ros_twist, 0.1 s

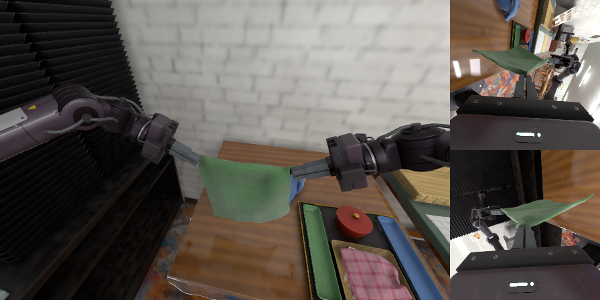R 466 -82 1002, 0 88 -47, -7 -46 -88, 2. L 463 166 1004, -1 -88 -47, 7 -47 88, 2. Base. Head 12 36. Camera 140 19 1285, 79 17 -59, 21 -98 0

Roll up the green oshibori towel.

right_twist: {linear: {x: 0.003, y: 0.000, z: 0.003}, angular: {x: 0.02, y: 0.60, z: -0.34}}
right_gripper: {position: 0.003}
left_twist: {linear: {x: -0.001, y: -0.002, z: -0.008}, angular: {x: -0.01, y: 0.70, z: 0.32}}
left_gripper: {position: 0.004}
cmd_vel: {linear: {x: 0.000, y: 0.000}, angular: {z: 0.00}}
head: {pan: 0.00, tilt: 0.00}
